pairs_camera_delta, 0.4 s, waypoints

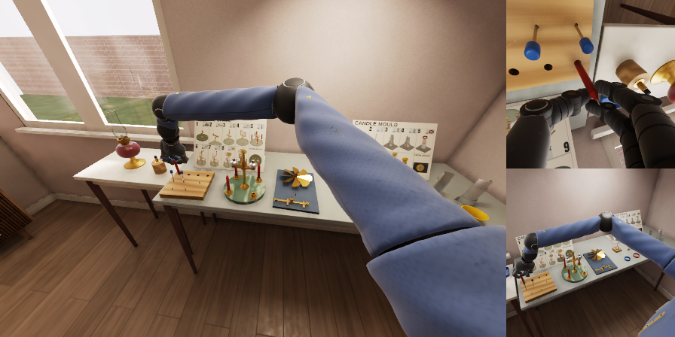R -400 -40 878, -28 43 86, -93 -34 -13, 0, tips 0 -11 176, 15 14 179, -15 3 175. Base. Head -7 34. Camera 1375, 0 -82 -57

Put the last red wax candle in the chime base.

position x=+6 y=-31 z=-27 thumb thumb_x=+0 thumb_y=+11 thumb_z=-4 index index_x=+0 index_y=-15 index_z=-6 middle middle_x=+0 middle_y=-1 middle_z=+0 | base forward=+0 left=+0 turn_left=+0.0
